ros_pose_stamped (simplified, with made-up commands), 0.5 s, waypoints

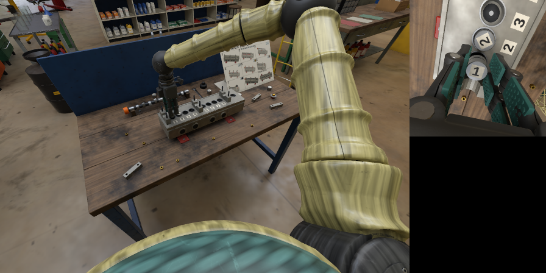R 807 -139 145, 1 0 -100, -99 -14 -1, 29. Base. Camera 124 -31 671, 63 -26 -73, -38 -92 0
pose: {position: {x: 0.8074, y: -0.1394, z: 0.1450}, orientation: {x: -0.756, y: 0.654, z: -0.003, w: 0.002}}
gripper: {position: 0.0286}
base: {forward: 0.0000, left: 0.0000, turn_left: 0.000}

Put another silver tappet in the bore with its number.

pose: {position: {x: 0.8073, y: -0.1386, z: 0.1401}, orientation: {x: -0.756, y: 0.655, z: -0.004, w: 0.003}}
gripper: {position: 0.0227}
